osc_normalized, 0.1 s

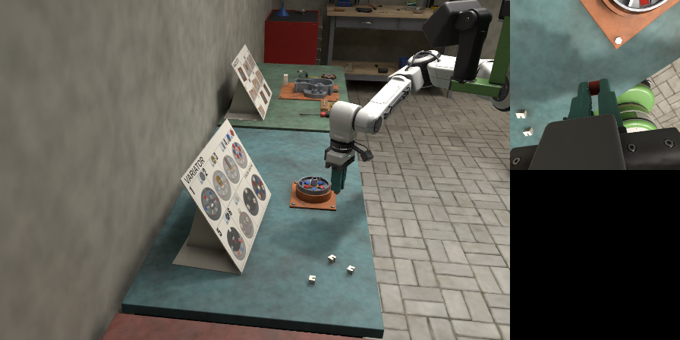R 736 37 117, 1 0 -100, -13 -99 0, 13. Base. Camera 362 1235 799, 43 -78 -46, -87 -49 1

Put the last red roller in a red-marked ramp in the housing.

[0.095, -0.091, 0.007, 0.006, 0.011, -0.196, 0.99, 0.000, 0.000, 0.000]
